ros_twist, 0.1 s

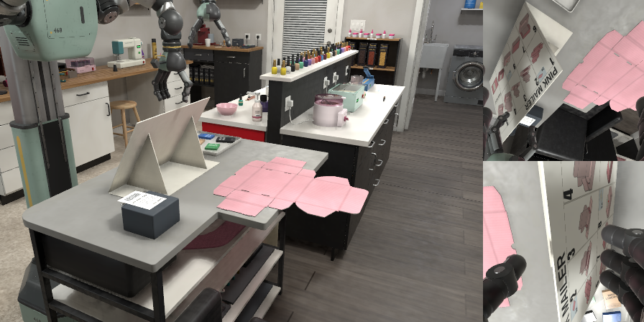R 597 -9 306, -1 0 -100, -100 -1 1, 66, tips 0 -43 145, 23 41 147, 0 41 147, -23 41 147. L 556 293 455, 13 -23 -97, 87 49 1, 126, tips 0 76 145, 23 -74 147, 0 -74 147, -23 -74 147. Base. Camera 1394 -1099 588, -42 84 -36, 89 45 1

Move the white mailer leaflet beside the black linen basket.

right_twist: {linear: {x: 0.000, y: 0.000, z: 0.000}, angular: {x: 0.00, y: 0.00, z: 0.00}}
right_gripper: {position: 0.066}
right_thumb: {thumb_x: 0.000, thumb_y: 0.000, thumb_z: 0.000}
right_index: {index_x: 0.000, index_y: 0.000, index_z: 0.000}
right_middle: {middle_x: 0.000, middle_y: 0.000, middle_z: 0.000}
right_ring: {ring_x: 0.000, ring_y: 0.000, ring_z: 0.000}
left_twist: {linear: {x: -0.022, y: 0.006, z: -0.019}, angular: {x: -0.06, y: -0.04, z: 0.74}}
left_gripper: {position: 0.126}
left_thumb: {thumb_x: 0.000, thumb_y: 0.000, thumb_z: 0.000}
left_index: {index_x: 0.000, index_y: 0.000, index_z: 0.000}
left_middle: {middle_x: 0.000, middle_y: 0.000, middle_z: 0.000}
left_ring: {ring_x: 0.000, ring_y: 0.000, ring_z: 0.000}
cmd_vel: {linear: {x: 0.000, y: 0.000}, angular: {z: 0.00}}
